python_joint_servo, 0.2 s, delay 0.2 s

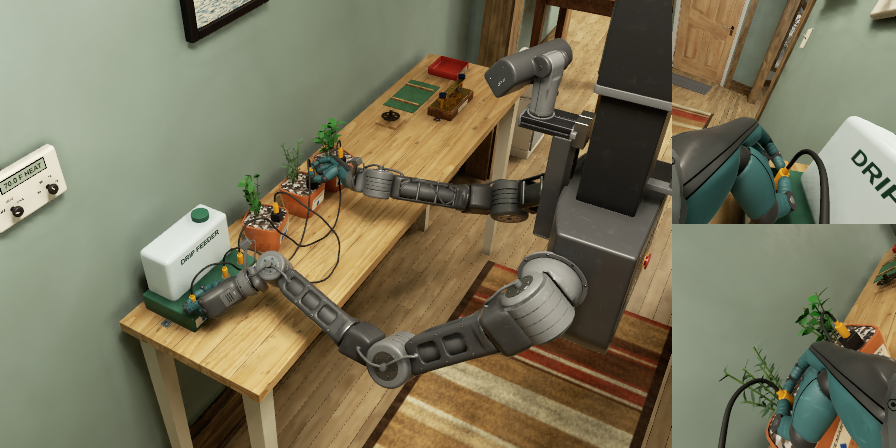R joints 43 15 -40 76 -22 -48 140, 794 -129 130, 83 50 -26, 51 -86 -2, 1, tips 18 35 105, 19 57 108, 6 45 62, -10 44 56. L joints 43 14 -21 63 -33 -65 136, 792 372 70, 87 5 -49, 7 -100 2, 3, tips 17 -34 107, 18 -58 108, 7 -46 62, -10 -44 55. Torso joints 304. Base. Camera -135 1182 1239, 42 -66 -63, -85 -53 -2
right.servo_j([0.752, 0.265, -0.691, 1.335, -0.386, -0.835, 2.449])
right.gripper.move(0.001)
right.move_thumb(0.018, 0.035, 0.105)
right.move_index(0.019, 0.057, 0.108)
right.move_middle(0.006, 0.045, 0.062)
right.move_ring(-0.010, 0.044, 0.056)
left.servo_j([0.747, 0.241, -0.360, 1.107, -0.569, -1.142, 2.373])
left.gripper.move(0.003)
left.move_thumb(0.017, -0.034, 0.107)
left.move_index(0.018, -0.058, 0.108)
left.move_middle(0.007, -0.046, 0.062)
left.move_ring(-0.010, -0.044, 0.055)
torso.move(0.304)
base.move(0.000, 0.000, 0.000)

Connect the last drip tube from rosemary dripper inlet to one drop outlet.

right.servo_j([0.747, 0.266, -0.693, 1.334, -0.380, -0.838, 2.443])
right.gripper.move(0.000)
right.move_thumb(0.020, 0.057, 0.092)
right.move_index(0.023, 0.036, 0.093)
left.servo_j([0.743, 0.240, -0.361, 1.106, -0.570, -1.140, 2.376])
left.gripper.move(0.000)
left.move_thumb(0.020, -0.055, 0.094)
left.move_index(0.023, -0.038, 0.093)
left.move_ring(-0.010, -0.043, 0.055)
